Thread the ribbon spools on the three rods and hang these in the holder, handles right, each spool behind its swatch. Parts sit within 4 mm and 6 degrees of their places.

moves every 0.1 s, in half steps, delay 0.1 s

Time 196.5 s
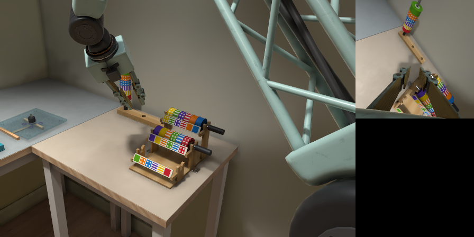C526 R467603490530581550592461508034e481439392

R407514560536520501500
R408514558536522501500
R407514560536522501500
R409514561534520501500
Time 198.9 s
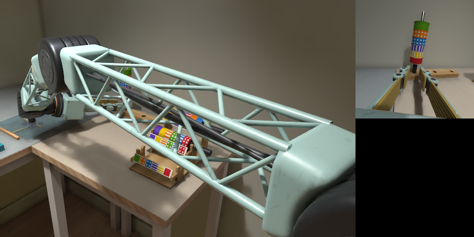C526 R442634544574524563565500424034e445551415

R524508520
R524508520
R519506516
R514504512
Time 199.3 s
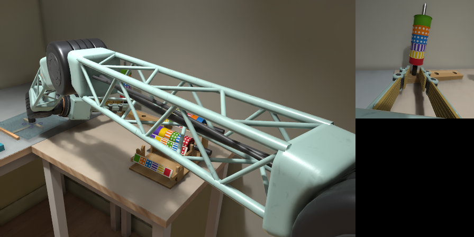C526 R447636548574524563565500424034e448553417

R508502507
hold
hold
R500500500500500500466
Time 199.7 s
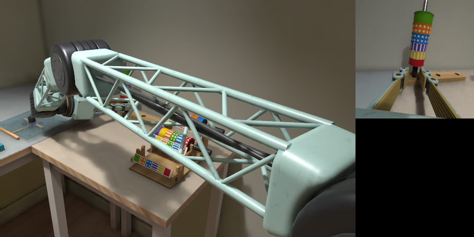C526 R449637550574524563565500424034e449554418

hold
hold
hold
hold
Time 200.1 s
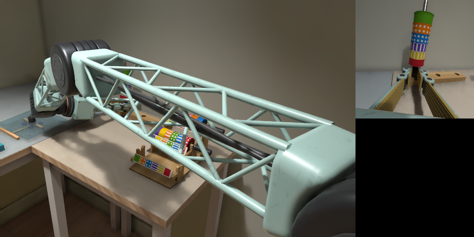C526 R449637550574524563565500424017e449554418

hold
hold
hold
R500488500
R500474500
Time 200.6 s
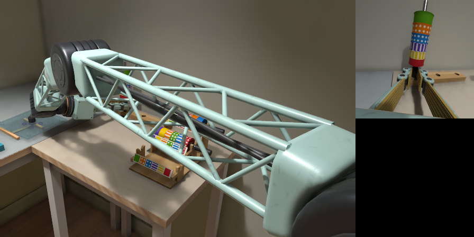C526 R449637550574524563565500424017e449554418

R497458497
R493450491
R481448473493496501500
R470448456487490499500
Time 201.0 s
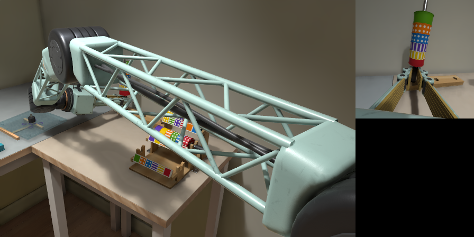C526 R449629549573524564566500425017e449545418

R463446442481488499500
R461448441474486500500
R462444440471486502500
R459440434470484501500
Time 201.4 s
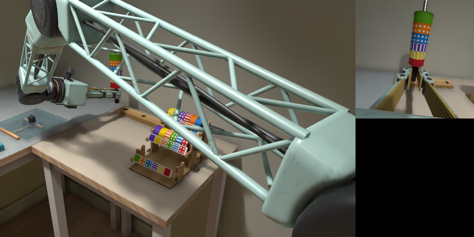C526 R441618538565530569574490434017e445517412

R462440429468482498500
R471444428468482498500
R488452428468480500500
R505462427468480500500
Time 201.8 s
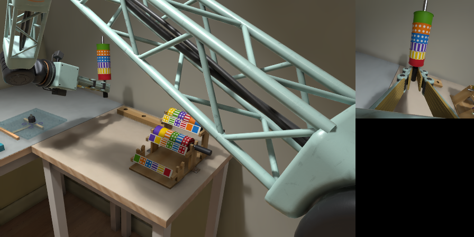C526 R433606523554544572584477450017e446487401

R527468427468480500500
R545480430467480497500
R564486431467480497500
R575492431467480497500
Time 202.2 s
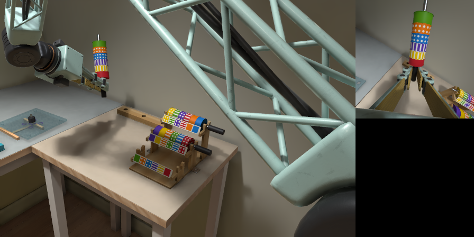C526 R438599507542558569590467473017e455461392

R580494429467480497500
R582496429467482497500
R582494429467482497500
R582494429467480497500
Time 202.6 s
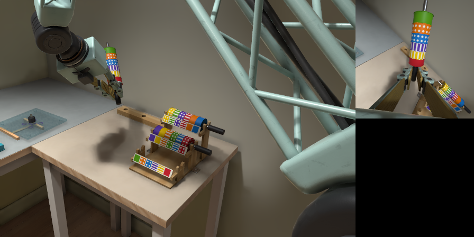C526 R455598491531572562592462497017e471441387

R585496428468478498500
R582496429468478498500
R582496429467480497500
R581496433468480498500
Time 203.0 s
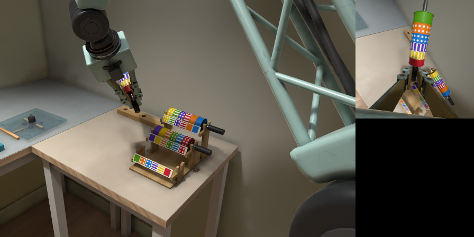C526 R472597475522584550590463523017e488426382

R577496436471480497500
R571496440471480497500
R565498444473482498500
R565500446475484497500
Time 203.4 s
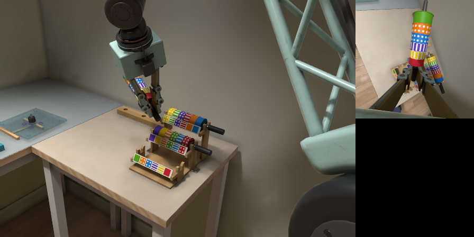C526 R489596460517592534584468545017e503417378

R565498444475482497500
R563502445473482498500
R561516449471480497500
R555534455471478497500
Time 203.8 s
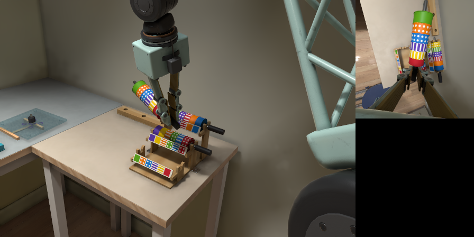C526 R503596447515597520576476561017e514412377

R546556465471478497500
R536572475471478497500
R524582484473480498500
R517576490477482499500
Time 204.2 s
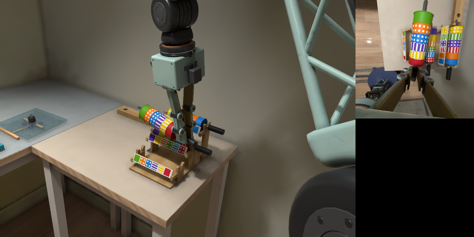C526 R513608438515599501563490577017e518419388

R510556496487486501500
R505532498496492500500
R501510496500498500500
R500502500
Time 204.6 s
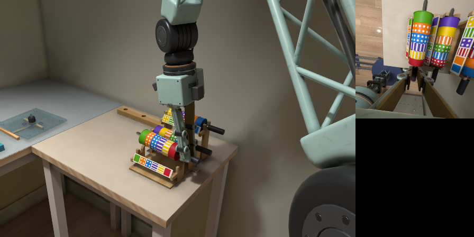C526 R516620437516598489555500584017e517430400

hold
hold
R500510500498500499500
R501520498499500497500
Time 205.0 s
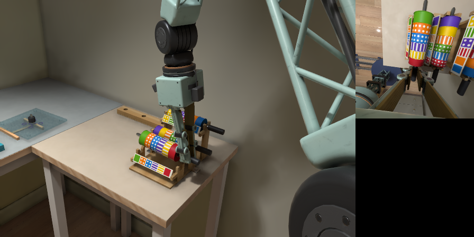C526 R516621437516598489555500584017e516430400

R503528499498500495500
R504524495498500495500
R506516496
R509506495
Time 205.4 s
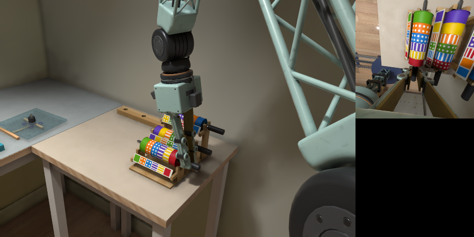C526 R517626436520597487555500584017e514435405

hold
hold
hold
R492500503
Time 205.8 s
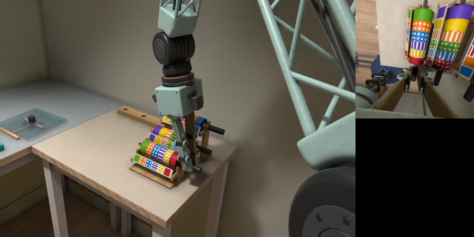C526 R518627436520597487555500584017e514435405

R486504507
R491514507
R497522503
R500524500
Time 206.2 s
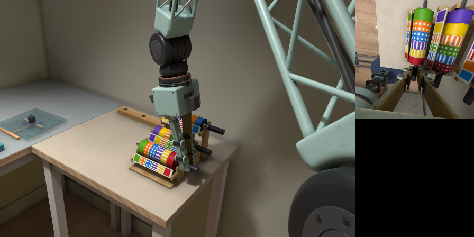C526 R516628437520597487555500584017e513437406

R501518498
hold
R500502500
hold
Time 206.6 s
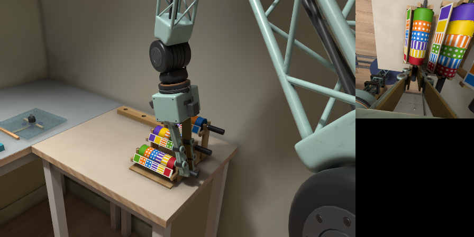C526 R516633436520597487555500584017e512440409

hold
R500498500498500499510
R500498500500500500509
hold
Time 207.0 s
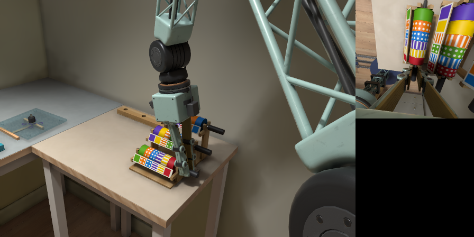C526 R516632437520597486555500584019e512440409

hold
hold
hold
hold
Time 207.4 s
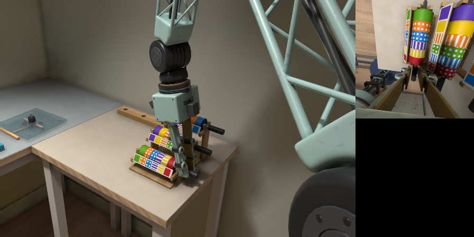C526 R516632436520597487555500584026e512440409

hold
hold
R500488500
R498472499500500500540
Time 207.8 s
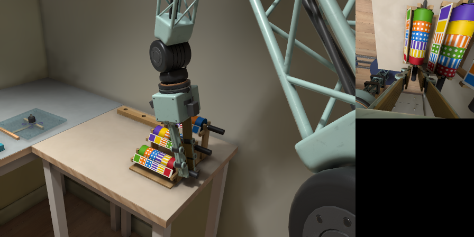C526 R516632436520597487555500584026e512440408

R494446489500500500540
R485428477498500499540
R476416463498500499540
R470414456498500499540
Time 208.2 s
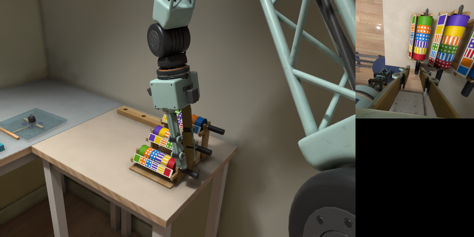C526 R514619433520597487555500584045e513431401

R470418451498500499529
R472430457
R478450468
R488470482
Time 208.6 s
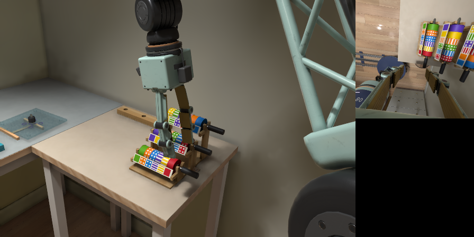C526 R507603424520597488554499584081e512417384

R495488491
hold
R500500500
hold
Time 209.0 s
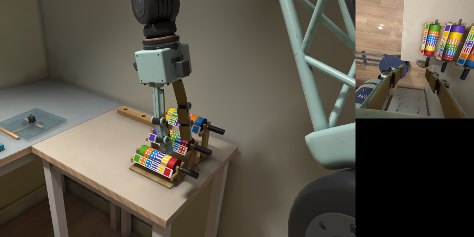C526 R506600422520597487555500584081e512415380

hold
hold
hold
hold
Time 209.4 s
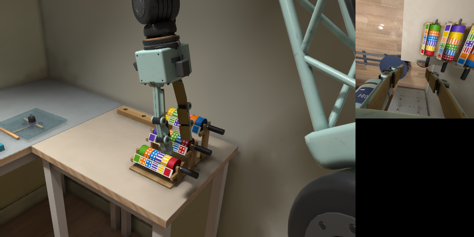C526 R506600422520597487555500584081e512415380

hold
hold
hold
hold
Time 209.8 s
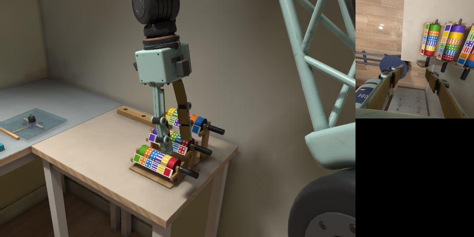C526 R506600422520597487555500584081e512415380

done
